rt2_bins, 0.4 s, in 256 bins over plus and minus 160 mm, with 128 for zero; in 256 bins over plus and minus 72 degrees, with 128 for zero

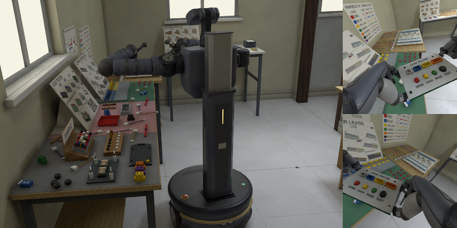R 513 127 156, -10 41 -91, 97 23 0, 29, tips 15 16 124, 15 78 125, 6 43 75, -10 40 66, -22 39 60. L 475 296 156, 8 -41 -91, -98 -21 0, 30, tips 15 -16 124, 15 -77 125, 6 -44 74, -10 -40 66, -22 -39 60. Base. Camera -1674 737 659, 90 -27 -35, -30 -95 -4

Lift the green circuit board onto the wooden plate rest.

0 128 128 128 128 128 128 176 128 128 128 128 128 128 128 128 128 128 128 128 128 128 128 128 128 128 128 128 128 176 128 128 128 128 128 128 128 128 128 128 128 128 128 128 128 128 128 132
